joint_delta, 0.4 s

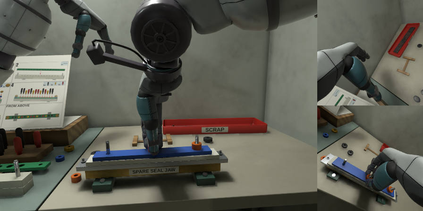R joints 136 33 -115 133 48 -58 80, 558 51 88, 0 -1 -100, 82 58 0, 11, tips 21 42 153, 34 75 154, 8 71 154. L joints 79 45 -7 119 52 -115 28, 676 360 312, 0 0 -100, -100 0 0, 119, tips 21 14 152, 30 -130 154, 6 -130 154. Torso joints 359. Base. Camera 231 -173 242, 83 53 -17, 53 -85 -3

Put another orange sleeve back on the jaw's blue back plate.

R500499500499500500500503t500499500i500502500m500501500 B500500500
